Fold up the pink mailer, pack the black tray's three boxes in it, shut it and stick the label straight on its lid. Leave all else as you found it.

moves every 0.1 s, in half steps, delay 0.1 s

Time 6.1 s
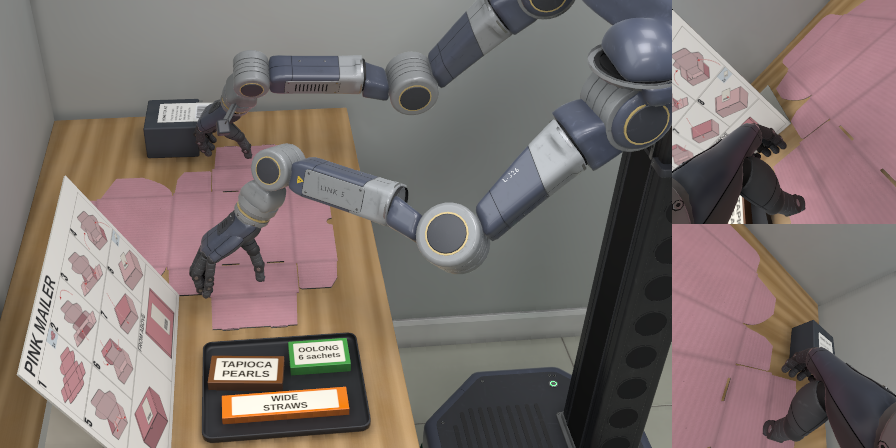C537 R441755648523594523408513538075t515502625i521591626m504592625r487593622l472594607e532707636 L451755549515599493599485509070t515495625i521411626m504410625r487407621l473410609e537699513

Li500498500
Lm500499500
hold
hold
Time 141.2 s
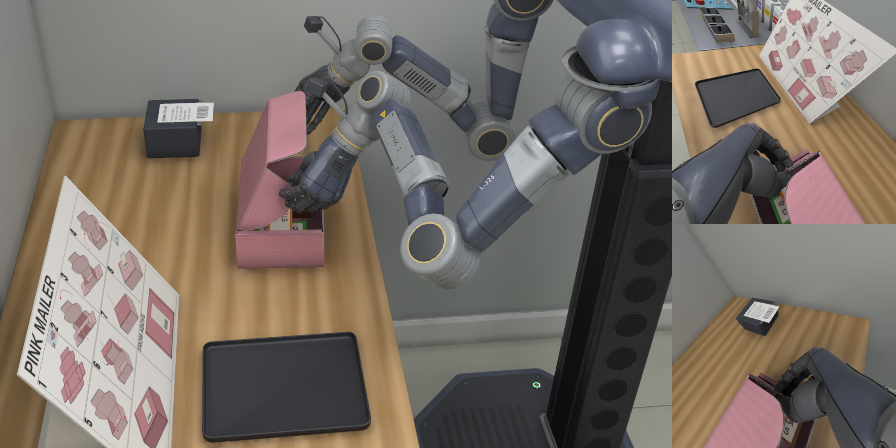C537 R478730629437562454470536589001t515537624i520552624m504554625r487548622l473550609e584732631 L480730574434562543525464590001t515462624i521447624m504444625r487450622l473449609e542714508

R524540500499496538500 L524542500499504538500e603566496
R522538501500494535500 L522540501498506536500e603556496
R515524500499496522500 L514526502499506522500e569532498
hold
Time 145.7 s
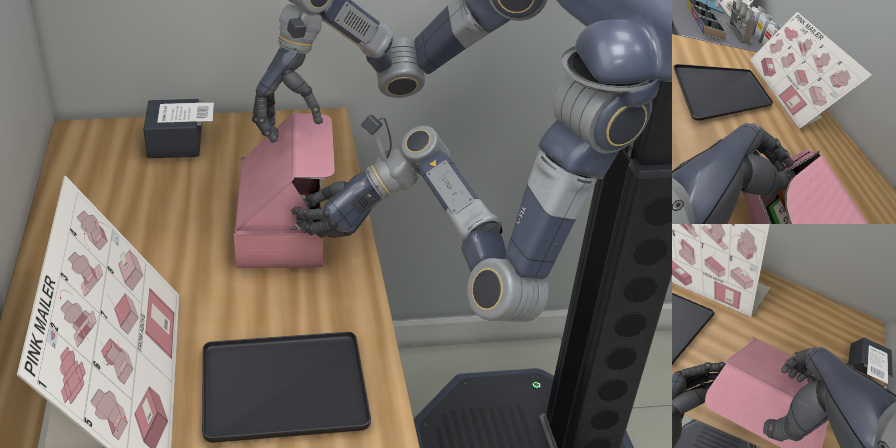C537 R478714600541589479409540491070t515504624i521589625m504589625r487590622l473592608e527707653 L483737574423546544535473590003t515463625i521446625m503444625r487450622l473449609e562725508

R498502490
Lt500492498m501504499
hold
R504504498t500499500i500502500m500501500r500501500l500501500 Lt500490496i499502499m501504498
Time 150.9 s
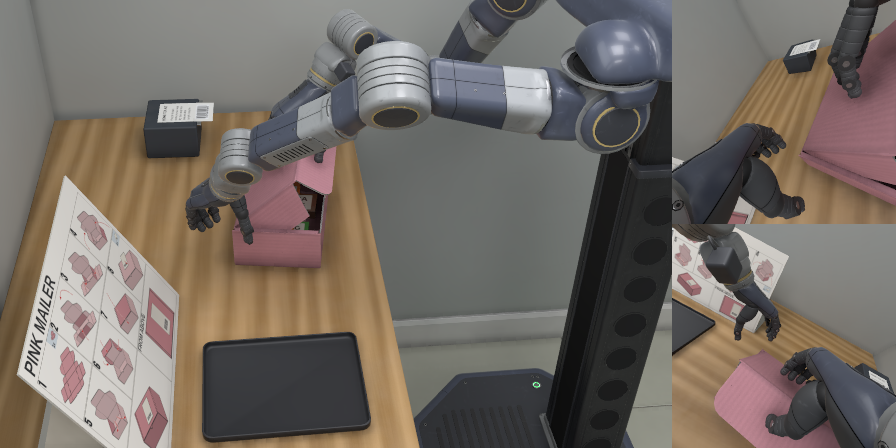C537 R481725595507597477401505487059t515510624i521585625m504584625r487586622l473583611e547721656 L453740565516598507573493432073t514498624i521410625m504409625r487409622l473407608e516642512

Rt500502500 L503502501
L510530513500508500500e494538496
Ri500497500m500498500r500497500 L518558525500516500500e493574488
R504506500499506512500t500505500i500498500m500499500r500494500l499498498 L520558522500512500500e494568492
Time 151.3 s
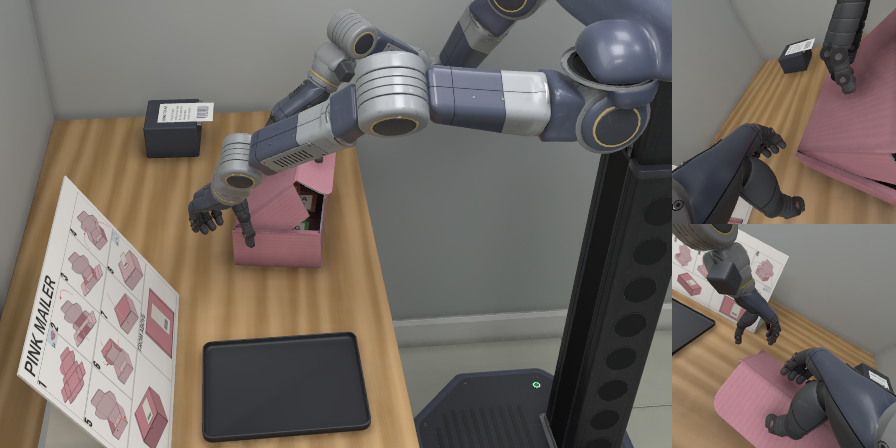C537 R481725595506597477401503488059t515510624i521583625m504583625r487584622l473584611e547721656 L455749569517598505568492427073t514498624i521410625m504409625r487409622l473407608e515650511

R509512500496512526500t500508500i500497500m500498500 L521540513e498540495
R513514499495510533500i500498500 L518520505501502502500e501518493
R514514498495504533500t500508500i500497500m500498500r500497500l500499499 Le500510496
R510514498496500530500i500497500m500498500l500498500
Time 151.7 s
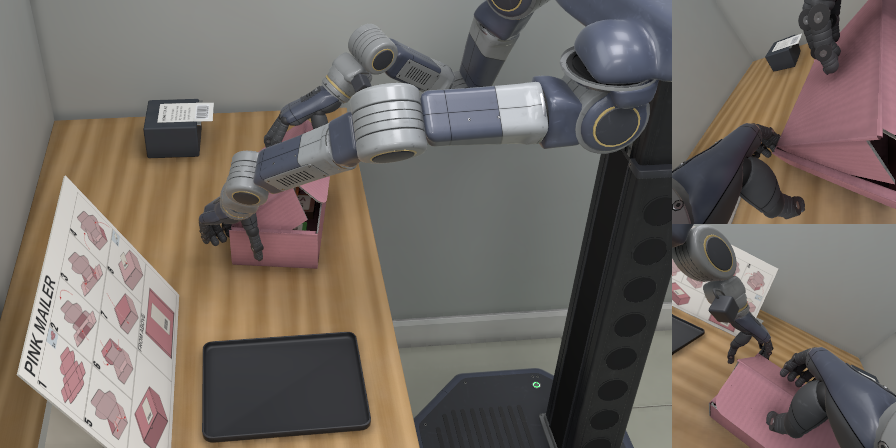C537 R482728595483595473402481494051t515515625i521580625m504582625r487579622l473580609e566730648 L457753570516599505567493426074t514498624i520407625m504409625r487409622l473407608e515655509

R504514498494498527500 Li502502501
R500512496492496527500 Li502503501
R503512497492494527500t501504499e604484340 Li502504501
R505516498494496527500e584470373
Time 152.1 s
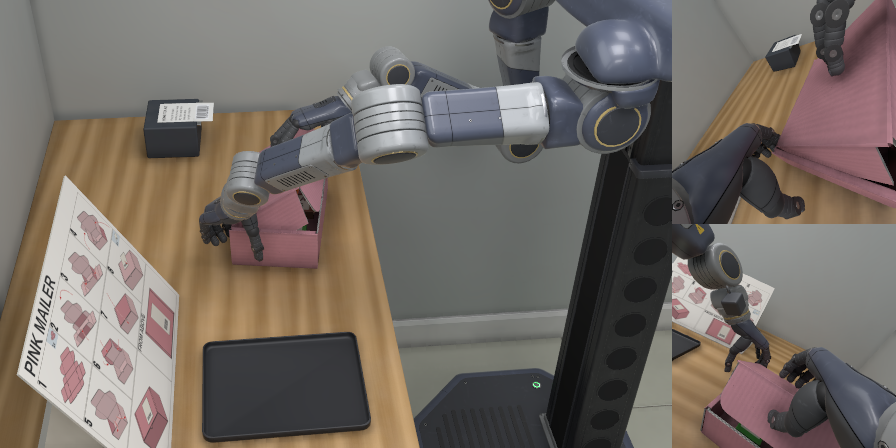C537 R482729595468589468407464492049t514516624i521579625m504581625r487578622l473579609e590731621 L457753570516599505567493426074t514498624i520407625m504409625r487409622l473407608e515655509

R510526498494496527500
R517536499492494527500 Li502505500
R516530506494496522500
Rt499506500i500497500m500496500r500498499l500499500e521498517 Li501506500
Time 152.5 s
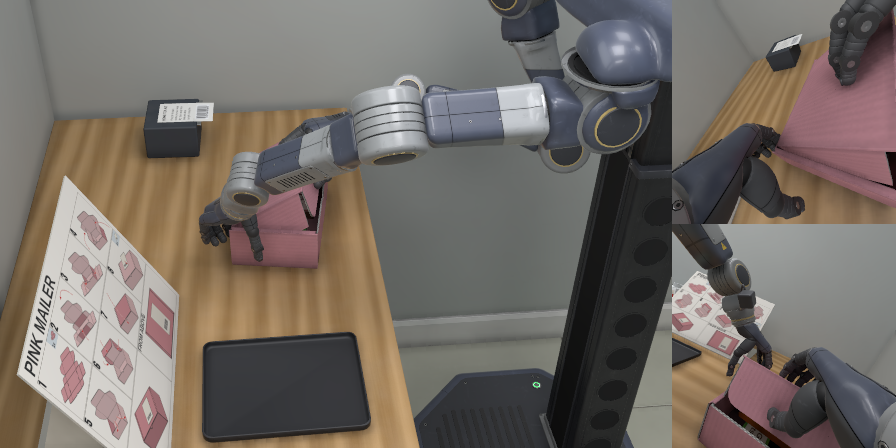C537 R484735594454580462415447491047t517517624i521579625m504581625r487578622l473579609e604725610 L457753570516599506567493426074t514498624i521408625m504409625r487409622l473407608e515655509

Rr500498499l500497500e504506529 Li501505501
R503508501e502506523 Li501505501
R513524501501502497500m500499500r500499500e514498516 L505500502
R522536499503502492500e517494510
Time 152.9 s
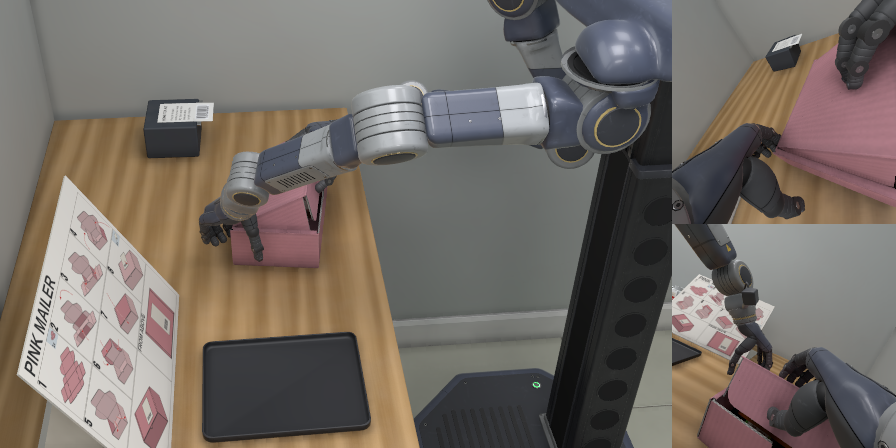C537 R486737595454580463416447491045t516518624i521577625m504579625r487578621l473576609e607725614 L457753570516599505567493426073t514498624i522409625m504409625r487409622l473407608e515655509

R514522498503502481500t499507499i500497499m500496499r500499500l500498500
R505504498505504472500t500505499i500496499m500495499l500497500 Li500504500
R502498499508504468500t500505500i500497500 Li500502500
R502500499508504468500t500504500
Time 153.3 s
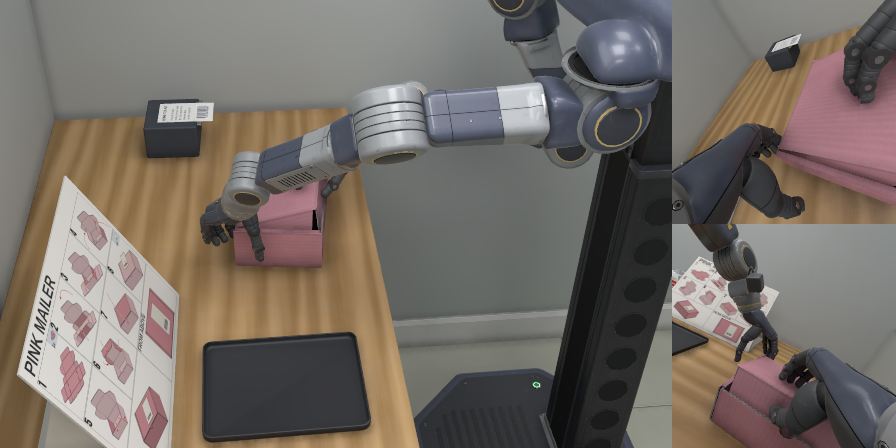C537 R488740594468589467407464491038t516523624i521573625m504578625r487578621l473574609e602727615 L457753570516598505567493426072t514498624i522412626m504409625r487409622l473407608e515655510

R504500500507504471500m500496500 Li499500500
R506502499506504473500 Li499499500
R504504500507504475500t500499500i500501500l500501500
R504506498506502473500t500494500i500503500m500498500l500504500 Li500498500
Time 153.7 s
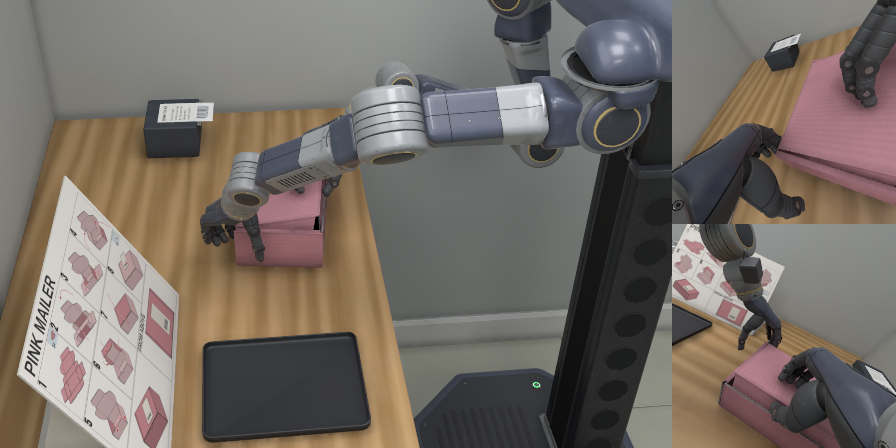C537 R489740595489596474401486493035t516525624i521573625m504577625r487577621l473574609e589732626 L457753570517598505567493426072t514498624i521412626m504409625r487409622l473407608e515655509

R505508498506502473500t499492500i500504500m500499500l500505500 Li500498500
R505512498504502474500t499492500i500504500m500501500r500501500l500506500 L497494499
R506518499503500472500 L484474489i500499500e502504490
R506518499502500475500r500501500 L476454476501502502500t501494500i500504499m500505500r500505500l500505501e505496481
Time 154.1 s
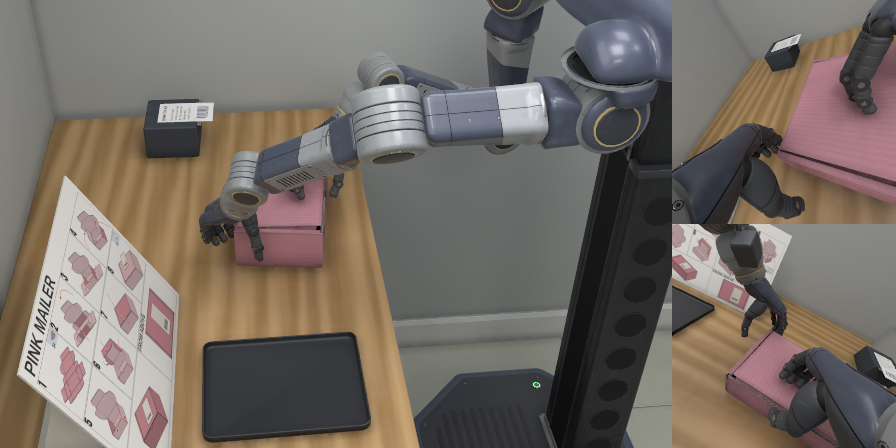C537 R490744595508597477400507494047t515516624i521578625m504579625r487578621l473581609e573732640 L455749568516599505567493426073t514497624i521410626m504410625r487409622l473407608e516655509

R504510498 L492446462501510506500t501487500i500511499m500512500r500512500l500512501e510482463
R504494498500500496500 L513442459502518510500t500487500i500512500m500512500r500512500l500513501
R506460504 L521440458503522512500t500488500i500513500m500512500r500512500l500512500
R502428510502500504500t500505500i500495500m500495500r500495500l500494500e446482535 L523440457501524513500t500490500i500512500m500512500r500512500l500512500
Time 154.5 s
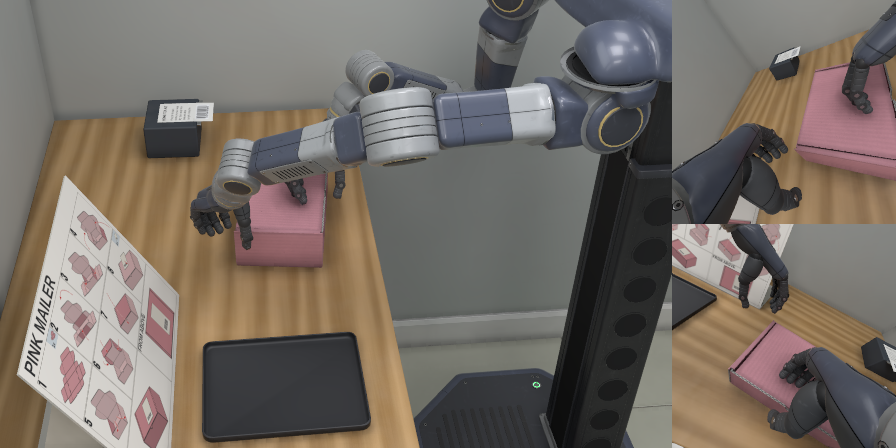C537 R491740595512597478401511494047t515516624i521578625m504578625r487579621l473581609e566730644 L456738560510599505558498418046t515484624i521423625m504423625r487422622l473422609e520649497

R501434517506504513500t500512500i500488500m500488500r500488500l500487500e467486525 L523442457501522513500t500491500i500512500m500512500r500512500l500511500
R500450524508506523500t500502500i500498500m500498500r500494500l500494500e502498505 L518448461502520510500t500491500i500510500m500510500r500506500l500505500
R499460531510506528500t501506499i500498499m500499499r500495500l500496500 L512468477502512505500t500492500i500504500m500505500r500506500l500505500
R494464540513508529500t500501500i500496500m500495500r500497500l500497500 Lt500497500i500503500m500503500
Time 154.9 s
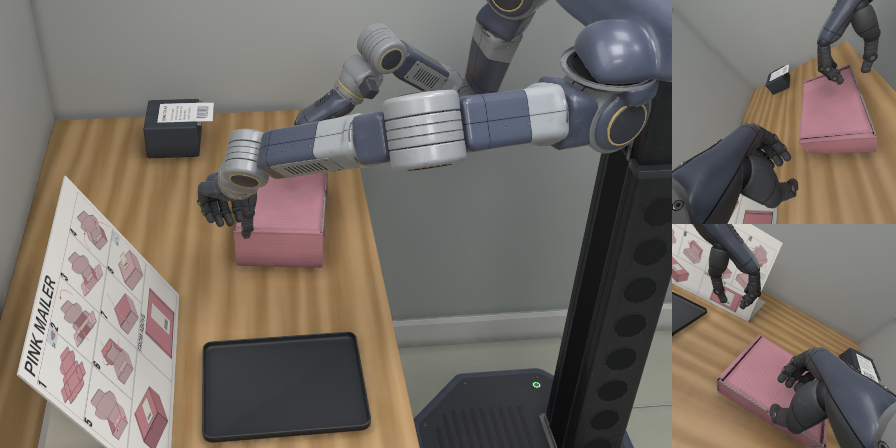C537 R490728600496599483400496498035t515522624i521572625m504573625r487570621l473572609e565730646 L459728552503600505546503411022t515473624i521436625m504436625r487434622l473432609e525644488

R487468550512508527500i500496500m500496500 Lt500497500
R483474560512508527500t500502501i500497501m500496501r500498500 Lt500496499i500503500m500502500
R478480569512508527500t500503500i500498500m500498500 Lt500498500i501500500m501500500
R474484575513506529500t500502500i500499500m500499500 Lt500495499i500502500m500501500
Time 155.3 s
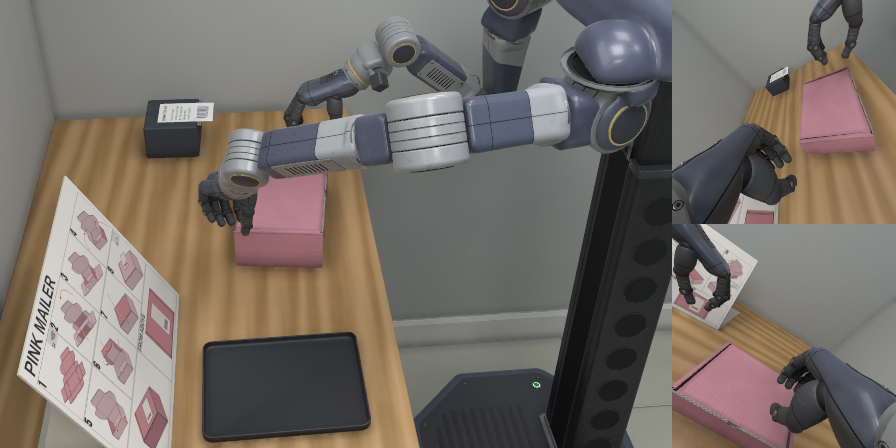C537 R484722616472596494404472503025t515526624i521566625m504567625r487566621l473568609e576732640 L459728553503600505546503411016t515469624i521438625m504437625r487437622l473435609e525644488

R471488583513508529500t501510498i500494499m500496499 Lt500500501i500499500m500499500
R474494579511508526500t500499500i499500500m500499500
R484498549506504515500t500504499i500497499m500498499
R497500517502502505500t500497501i500502500m500501500 Lt500501500
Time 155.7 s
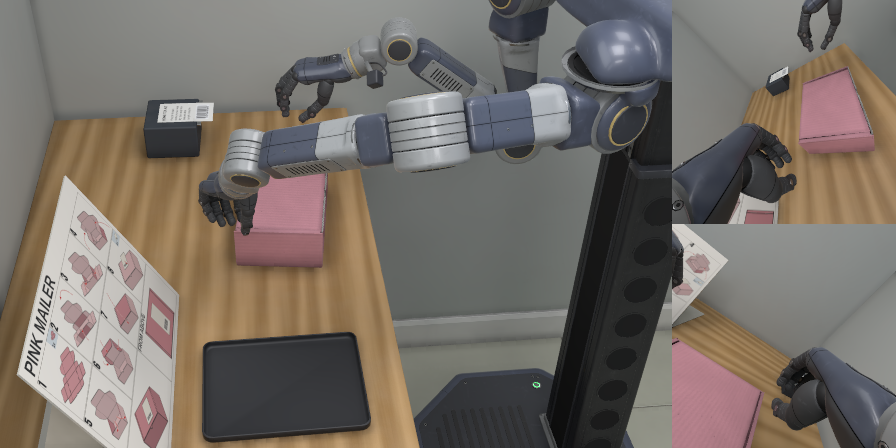C537 R478720629458591502409458505020t515529623i521564625m504565625r487566621l473568609e585732628 L459728552503600505546503411017t515469625i521437625m504437625r487437622l473435609e525644488

hold
Rt500498501i500502501
hold
hold
L503498501
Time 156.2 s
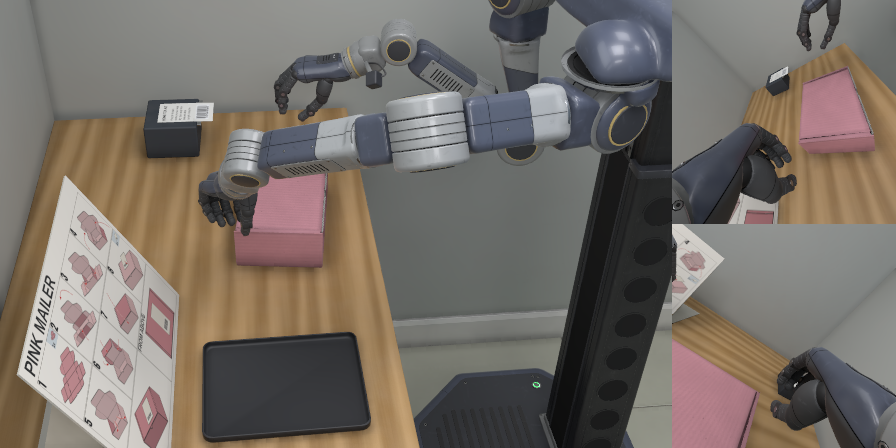C537 R478720629458591502410458505022t515528624i521566626m504565625r487566621l473568609e585732627 L459728553503600505546503411017t515469625i521437625m504437625r487437622l473435609e525644488

hold
L503498501
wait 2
R501502546499498507500
R501504591500496515500
R500506605500496520500
R496508600500496520500
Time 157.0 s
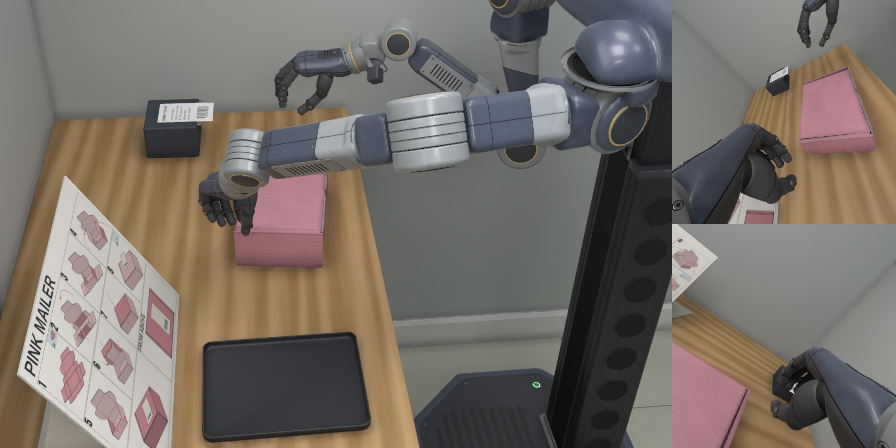C537 R477721645450586501414450503022t515528624i521566626m504565625r487566621l473568609e586732622 L459728553503600505546503411017t515469625i521437625m504437625r487437622l473435609e525644488

R493510593500496520500
R490512585500496520500
R486514576500498520500
R482516567500498520500
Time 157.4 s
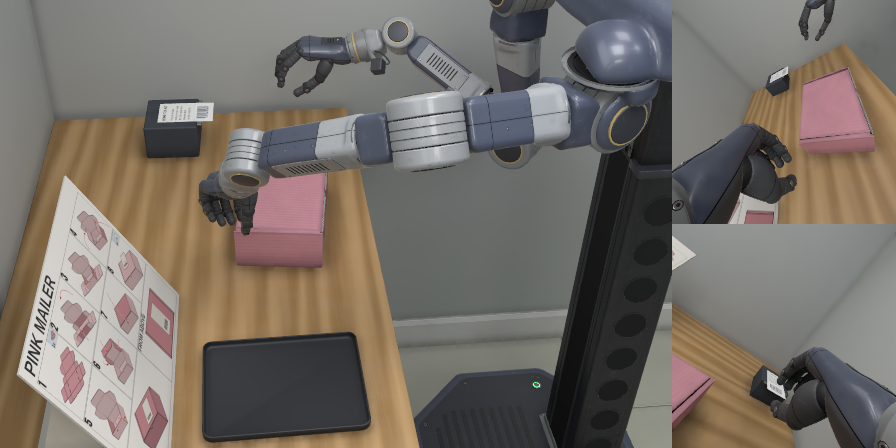C537 R475723662439579499421439501022t515528624i521566626m504565625r487566621l473568609e583732626 L459728553503600505546503411017t515469625i521437625m504437625r487437622l473435609e525644488

R480520559500496520500
R476520550500496520500
R473520543500496520500
R471522533500496520500
